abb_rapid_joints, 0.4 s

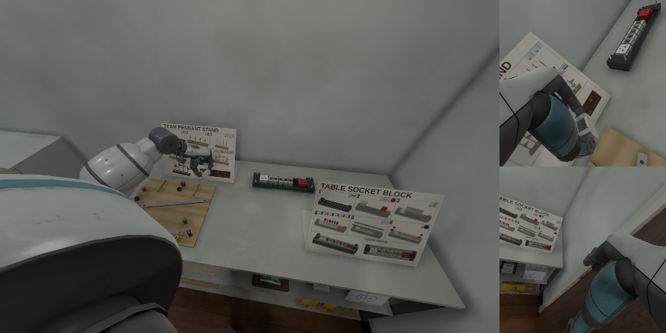R joints -56 51 129 138 117 -101 15, 150 -498 588, 0 0 -100, 100 0 0, 119, tips 21 -14 152, 30 130 154, 6 130 154. L joints -17 55 29 117 61 -64 -1, 470 550 150, -2 0 -100, -99 14 2, 24, tips 21 -26 153, 23 -86 154, 9 -55 79. Torso joints 548. Base. Head 34 44. Camera 123 46 731, 59 40 -70, 56 -83 0
T_ROB_R: MoveAbsJ [-56.3,51.2,129.4,138.2,117.1,-100.8,15.2], vmax, fine, tool0;
T_ROB_R: g_MoveTo 119.0;
T_ROB_R: Set_thumb [21.3,-13.7,151.9];
T_ROB_R: Set_index [29.9,129.7,153.6];
T_ROB_R: Set_middle [5.8,130.3,154.5];
T_ROB_L: MoveAbsJ [-16.7,54.8,29.0,117.3,61.3,-64.1,-1.1], vmax, fine, tool0;
T_ROB_L: g_MoveTo 23.9;
T_ROB_L: Set_thumb [21.4,-26.5,152.9];
T_ROB_L: Set_index [22.6,-86.3,154.4];
T_ROB_L: Set_middle [9.0,-55.3,79.4];
Set_torso [547.9];
Set_base [0.0,0.0,0.0];
Set_head [34.3,44.2];

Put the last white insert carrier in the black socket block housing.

T_ROB_R: MoveAbsJ [-56.2,51.2,129.5,138.2,117.2,-100.8,15.2], vmax, fine, tool0;
T_ROB_R: Set_thumb [21.2,-13.5,151.9];
T_ROB_R: Set_index [30.0,129.5,153.6];
T_ROB_R: Set_middle [5.7,130.2,154.5];
T_ROB_L: MoveAbsJ [1.2,58.1,8.9,118.3,48.3,-66.9,20.7], vmax, fine, tool0;
T_ROB_L: g_MoveTo 8.6;
T_ROB_L: Set_thumb [22.5,-40.6,150.1];
T_ROB_L: Set_index [24.5,-72.3,151.4];
T_ROB_L: Set_middle [9.1,-55.3,79.3];
